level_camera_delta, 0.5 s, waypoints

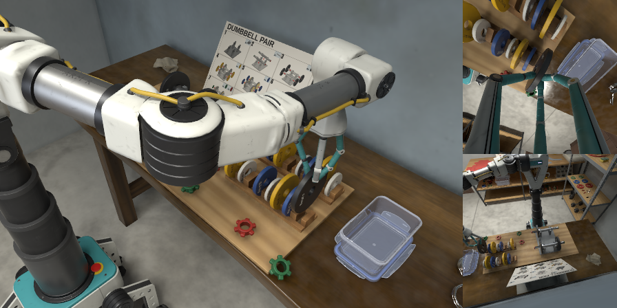R 194 612 615, 0 100 0, 71 0 -71, 5, tips 0 -16 198, 2 4 199, -3 4 198. Base. Camera 797, 0 66 75, 100 0 0

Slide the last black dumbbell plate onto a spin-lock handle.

R442390550500500500560t500539482i457472468m543473469 B500500500
